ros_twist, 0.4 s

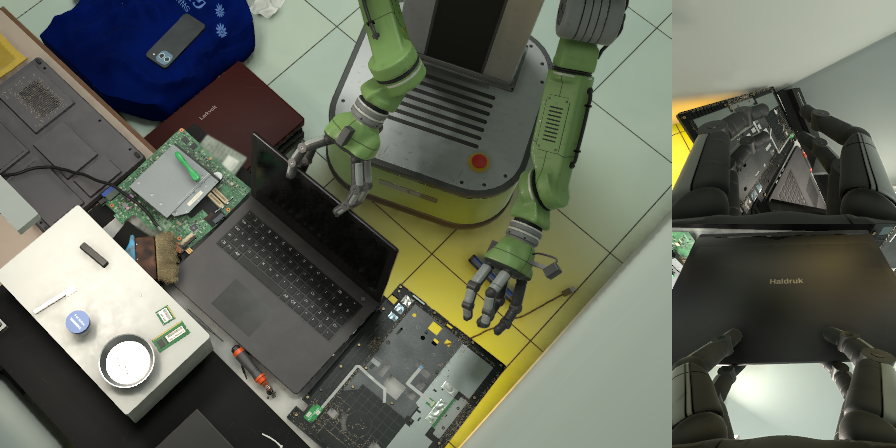R 472 -123 249, 69 -25 -67, 35 94 1, 91, tips 19 -55 146, 18 52 146, -18 51 147, -18 -55 147. L 572 218 179, 94 -9 -32, 22 -55 80, 34, tips 18 25 147, 18 -25 147, -18 -25 147, -18 25 147. Camera 1100 86 1671, -37 -11 -92, -35 94 3

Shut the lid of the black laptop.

right_twist: {linear: {x: 0.024, y: -0.008, z: 0.000}, angular: {x: 0.00, y: 0.00, z: 0.00}}
right_gripper: {position: 0.089}
right_thumb: {thumb_x: -0.001, thumb_y: 0.004, thumb_z: 0.002}
right_index: {index_x: 0.000, index_y: 0.003, index_z: 0.001}
right_middle: {middle_x: 0.000, middle_y: 0.000, middle_z: 0.000}
right_ring: {ring_x: 0.000, ring_y: 0.004, ring_z: -0.001}
left_twist: {linear: {x: -0.071, y: -0.006, z: -0.035}, angular: {x: -0.65, y: -0.04, z: -0.11}}
left_gripper: {position: 0.034}
left_thumb: {thumb_x: 0.000, thumb_y: 0.000, thumb_z: 0.000}
left_index: {index_x: 0.000, index_y: 0.000, index_z: 0.000}
left_middle: {middle_x: 0.000, middle_y: 0.000, middle_z: 0.000}
left_ring: {ring_x: 0.000, ring_y: 0.000, ring_z: 0.000}
